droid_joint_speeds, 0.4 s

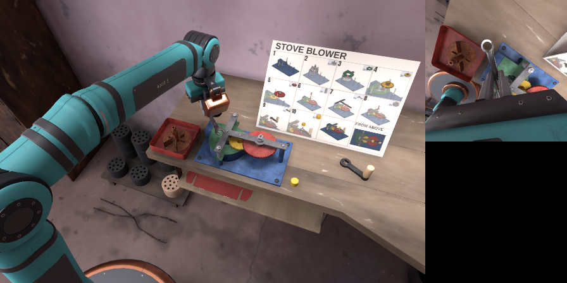R joints -7 6 96 0 79 125, 707 79 935, -1 0 -100, 89 -46 0, 12. Camera 234 -382 1583, 46 44 -77, 62 -78 -7

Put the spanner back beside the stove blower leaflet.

[0.04, 0.39, -0.51, 0.00, 0.13, 0.80, 1.00]
